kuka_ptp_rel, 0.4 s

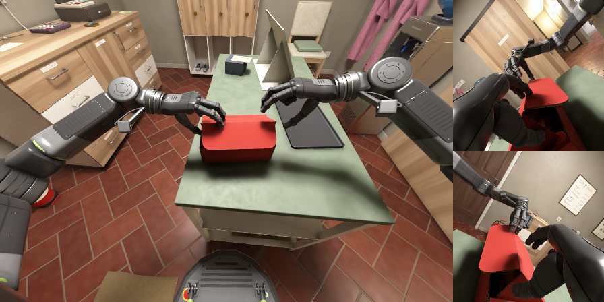R joints 81 57 -56 98 134 -59 -48, 500 -135 178, 2 56 -83, 17 81 56, 72, tips 15 3 125, 23 90 125, 6 90 125, -10 40 66, -21 39 60. L joints 80 46 -63 95 140 -55 -67, 495 49 142, 0 -64 -77, 8 77 -64, 67, tips 16 -6 124, 24 -86 125, 6 -90 125, -10 -40 62, -22 -39 56. Torso joints 170. Base. Head 0 41. Camera 168 0 443, 62 0 -78, 1 -100 0

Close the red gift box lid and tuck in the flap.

R: PTP_REL {A1 8.14, A2 2.55, A3 -7.02, A4 9.56, A5 -15.99, A6 9.01, A7 27.38}
R: GRIP(72.9)
L: PTP_REL {A1 -0.07, A2 -0.04, A3 0.06, A4 -0.03, A5 0.07, A6 0.06, A7 0.02}
L: GRIP(50.9)
L: SET_thumb({thumb_x -0.8, thumb_y 2.3, thumb_z -0.1})
L: SET_index({index_x -0.7, index_y -1.2, index_z 0.0})
L: SET_middle({middle_x 0.3, middle_y -1.3, middle_z 0.3})
L: SET_ring({ring_x 0.0, ring_y -0.9, ring_z -0.5})
L: SET_little({little_x 0.9, little_y -1.1, little_z -1.5})
